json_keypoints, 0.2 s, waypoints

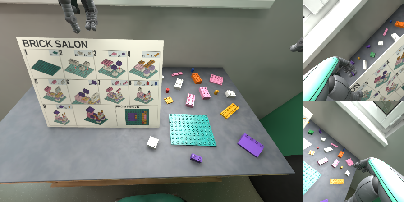R 396 -339 307, 0 0 -100, 100 0 0, 96, tips 15 -12 123, 21 106 124, 4 106 125, -13 107 122, -28 104 102. L 584 144 300, -26 2 -97, -93 25 25, 42, tips 15 -18 124, 24 -75 125, 6 -75 125, -10 -40 66, -21 -39 59. Base. Head -4 32. Camera 231 -6 418, 62 -6 -78, -7 -100 2
{"right": {"points": [395.8, -339.0, 426.7, 337.7, -338.8, 306.8, 453.7, -338.9, 306.7], "thumb": [14.9, -12.0, 123.1], "index": [21.1, 105.6, 124.2], "middle": [3.9, 106.3, 125.3], "ring": [-12.6, 106.7, 121.6], "little": [-28.2, 104.3, 102.2]}, "left": {"points": [615.1, 141.7, 416.2, 555.5, 151.9, 308.0, 613.3, 136.3, 292.4], "thumb": [15.2, -18.4, 124.2], "index": [23.7, -75.2, 125.1], "middle": [6.0, -75.4, 124.9], "ring": [-10.0, -40.1, 66.4], "little": [-21.0, -39.4, 59.3]}, "base": [0.0, 0.0, 0.000], "head": [-0.071, 0.557]}

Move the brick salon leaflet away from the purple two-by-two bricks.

{"right": {"points": [395.7, -339.1, 426.8, 337.6, -339.0, 306.8, 453.6, -339.1, 306.8]}, "left": {"points": [615.6, 141.3, 412.4, 555.7, 151.6, 304.3, 613.8, 135.9, 288.6], "thumb": [15.2, -17.7, 124.0], "index": [23.7, -74.8, 125.1], "middle": [6.0, -74.9, 124.8], "ring": [-10.1, -40.2, 65.9], "little": [-21.5, -39.6, 59.0]}}
